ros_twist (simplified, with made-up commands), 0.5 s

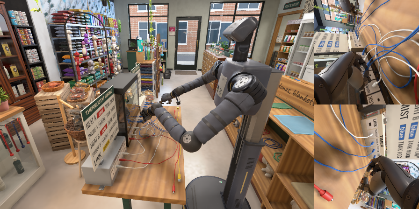R 463 -402 942, 11 -61 -79, 98 17 1, 10, tips 17 29 107, 18 65 107, 6 43 74, -10 40 66, -22 39 60. L 600 -41 957, 64 2 -77, -2 100 0, 0, tips 17 -36 107, 18 -58 109, 7 -45 63, -10 -43 56, -22 -42 50. Base. Camera 388 901 1526, 10 -91 -41, -99 -11 0

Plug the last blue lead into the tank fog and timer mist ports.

right_twist: {linear: {x: 0.000, y: 0.000, z: 0.000}, angular: {x: 0.00, y: 0.00, z: 0.00}}
right_gripper: {position: 0.010}
right_thumb: {thumb_x: 0.000, thumb_y: 0.000, thumb_z: 0.000}
right_index: {index_x: 0.000, index_y: 0.000, index_z: 0.000}
right_middle: {middle_x: 0.000, middle_y: 0.000, middle_z: 0.000}
right_ring: {ring_x: 0.000, ring_y: 0.000, ring_z: 0.000}
right_little: {little_x: 0.000, little_y: 0.000, little_z: 0.000}
left_twist: {linear: {x: 0.005, y: -0.007, z: 0.001}, angular: {x: 0.01, y: 0.00, z: -0.04}}
left_gripper: {position: 0.000}
left_thumb: {thumb_x: -0.002, thumb_y: 0.023, thumb_z: 0.016}
left_index: {index_x: -0.005, index_y: -0.018, index_z: 0.016}
left_middle: {middle_x: 0.000, middle_y: -0.002, middle_z: -0.004}
left_ring: {ring_x: 0.000, ring_y: 0.000, ring_z: 0.000}
left_little: {little_x: 0.000, little_y: 0.000, little_z: 0.000}
cmd_vel: {linear: {x: 0.000, y: 0.000}, angular: {z: 0.000}}
